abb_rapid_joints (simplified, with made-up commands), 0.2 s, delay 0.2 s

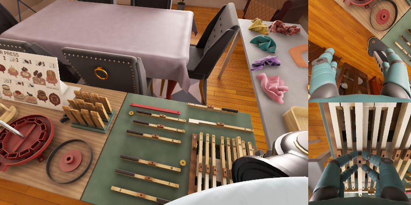R joints 57 121 -128 134 43 -32 -21, 99 -415 91, 1 1 -100, 59 80 2, 6, tips 18 -11 131, 19 12 130, -19 12 131, -19 -11 130. L joints 114 98 -99 123 -85 104 -64, 338 407 371, 0 0 -100, 0 -100 0, 112, tips 19 66 131, 19 -66 131, -19 -66 131, -19 66 131. Torso joints 836. Base. Camera 119 -31 729, 56 -25 -79, -41 -91 0
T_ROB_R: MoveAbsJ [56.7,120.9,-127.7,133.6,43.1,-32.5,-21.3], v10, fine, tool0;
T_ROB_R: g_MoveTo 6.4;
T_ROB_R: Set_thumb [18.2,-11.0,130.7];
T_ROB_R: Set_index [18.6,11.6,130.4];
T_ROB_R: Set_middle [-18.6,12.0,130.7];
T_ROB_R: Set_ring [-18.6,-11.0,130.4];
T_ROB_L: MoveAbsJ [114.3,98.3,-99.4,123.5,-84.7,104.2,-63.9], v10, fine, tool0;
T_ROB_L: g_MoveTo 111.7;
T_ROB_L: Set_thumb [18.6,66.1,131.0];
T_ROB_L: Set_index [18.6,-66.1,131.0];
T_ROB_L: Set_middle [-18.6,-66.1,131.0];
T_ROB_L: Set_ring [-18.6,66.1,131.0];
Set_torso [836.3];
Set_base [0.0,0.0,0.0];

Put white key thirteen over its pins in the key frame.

T_ROB_R: MoveAbsJ [59.3,120.9,-131.2,133.4,37.9,-32.5,-17.8], v80, fine, tool0;
T_ROB_R: g_MoveTo 0.0;
T_ROB_R: Set_thumb [17.9,-5.6,128.6];
T_ROB_R: Set_index [19.6,2.9,126.7];
T_ROB_R: Set_middle [-17.6,2.8,126.8];
T_ROB_R: Set_ring [-17.6,-2.3,126.7];
Set_base [0.0,0.1,0.0];
